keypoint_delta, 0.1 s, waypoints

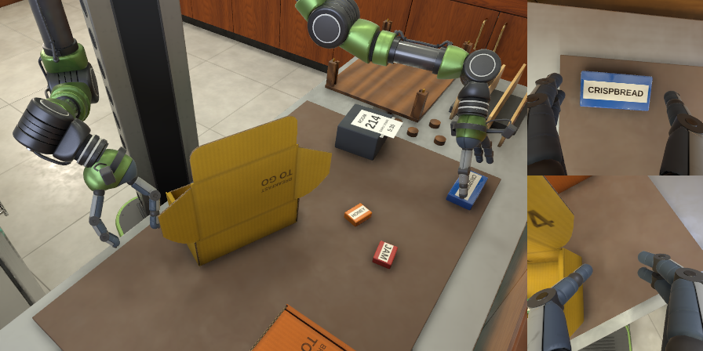R -241 601 495, 31 80 -51, -87 3 -48, 59, tips 0 -39 145, 12 37 147, -12 37 147. L 488 664 711, 29 93 -23, -62 0 -78, 126, tips 0 75 145, 12 -74 147, -12 -74 146. Base. Camera 733, 0 68 73, 100 0 0

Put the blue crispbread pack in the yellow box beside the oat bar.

R500500500503500502495500498t500499500i500501500m500501500 L499504500501499499501498499t500500500i500500500m500500500 B500500500
